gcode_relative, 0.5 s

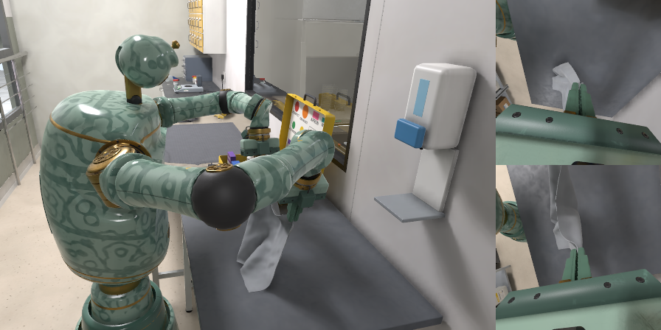R 468 -208 219, -3 33 -94, 99 10 1, 2. L 439 34 210, 3 -27 -96, 99 10 1, 2. Base. Camera 223 -944 663, 16 91 -38, 99 -16 3

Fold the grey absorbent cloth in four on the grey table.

T1 G91 G1 X22.7 Y20.3 Z43.6 A-1.9 B-0.1 C0.0 S0.0
T2 G91 G1 X25.3 Y26.9 Z46.4 A0.0 B0.0 C0.0 S0.4
